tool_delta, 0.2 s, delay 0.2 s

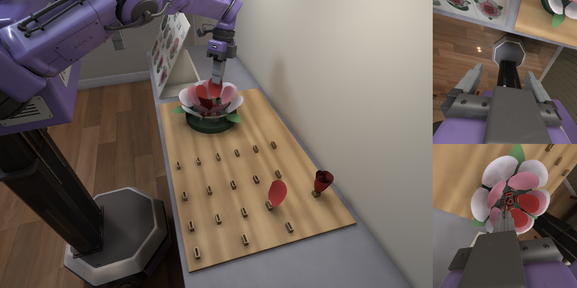R -2 418 719, -14 96 -24, -47 -28 -84, 4. L -308 299 765, 0 100 0, 30 0 -95, 94. Base. Camera 557, -1 71 71, 100 1 0

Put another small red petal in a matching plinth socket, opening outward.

R500493521500500500501 L500500500 B500500500
